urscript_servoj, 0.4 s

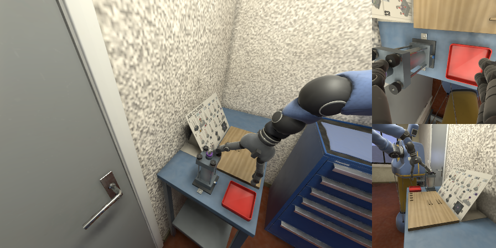R joints 127 49 -117 141 -53 8 -67, 542 -114 172, 14 34 -93, -32 -88 -36, 152, tips 0 -95 175, 15 91 178, -15 91 178. Torso joints 633. Base. Camera 140 12 619, 82 17 -55, 20 -98 0
servoj([2.2162, 0.8505, -2.0385, 2.4532, -0.9298, 0.1431, -1.1667])
rq_move(0)
set_thumb([0.000, -0.095, 0.175])
set_index([0.015, 0.091, 0.178])
set_middle([-0.015, 0.091, 0.178])
set_torso([0.633])
set_base([0.000, 0.000, 0.0000])

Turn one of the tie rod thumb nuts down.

servoj([2.2136, 0.8365, -2.0387, 2.4349, -0.9417, 0.1520, -1.1598])
set_thumb([0.000, -0.093, 0.176])
set_base([0.000, 0.000, -0.0001])
